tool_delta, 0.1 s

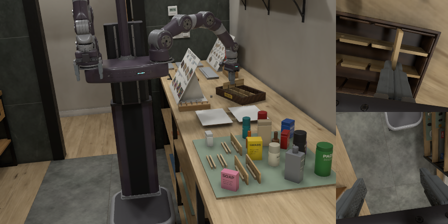R -386 389 1603, 0 100 0, 99 0 11, 94. L 360 620 2177, 0 100 0, -44 0 90, 5. Base. Camera 705, -2 34 94, 100 7 0

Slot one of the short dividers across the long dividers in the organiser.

R500500500 L500500516500500500495 B500500500
